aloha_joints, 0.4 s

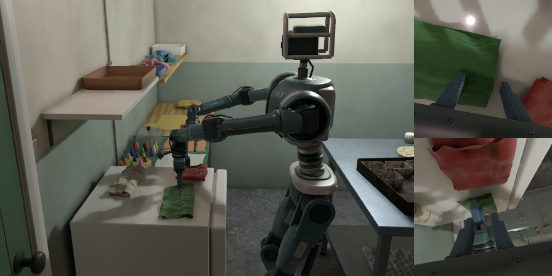R joints 64 55 -77 87 -55 60 -76, 487 -174 128, 0 77 -64, -100 0 0, 28. L joints 83 3 -110 62 93 -69 65, 516 -5 36, 0 0 -100, 10 -100 0, 58. Torso joints 469. Base. Camera 291 1581 773, 6 -95 -32, -100 -7 0
[1.448, 0.055, -1.913, 1.085, 1.627, -1.206, 1.138, 0.53, 1.115, 0.961, -1.340, 1.522, -0.965, 1.054, -1.329, 0.26, 0.469, 0.000, 0.000, 0.000]

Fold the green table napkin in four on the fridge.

[1.441, 0.057, -1.916, 1.085, 1.620, -1.199, 1.138, 0.53, 1.115, 0.961, -1.340, 1.521, -0.965, 1.054, -1.329, 0.26, 0.469, 0.000, 0.000, 0.000]
